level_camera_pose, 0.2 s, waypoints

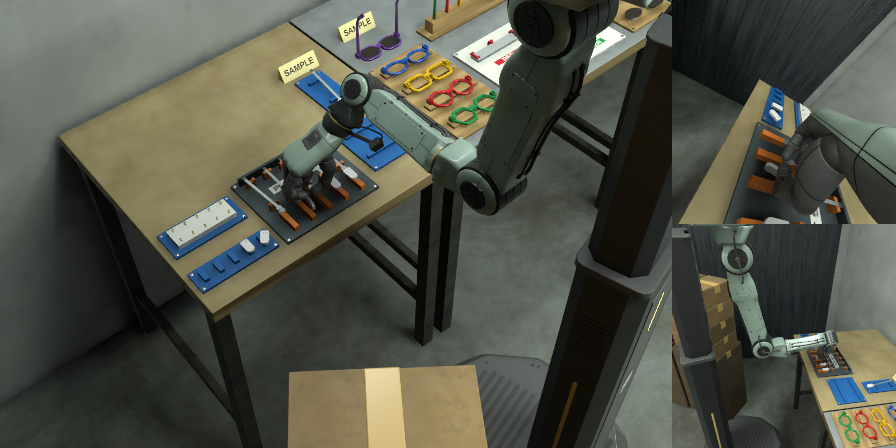R -119 1296 1216, -8 100 -3, -91 -9 -41, 0, tips 22 44 128, 24 69 130, 8 52 88, -13 49 78. Base. Camera 1324, -3 75 66, 100 5 0
R470824554492600497409491459000t500500500i500500500m500500500r500500500 B500500500

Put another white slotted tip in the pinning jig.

R470825554491600497409491459001t500499501i500502501m500500502r500499502
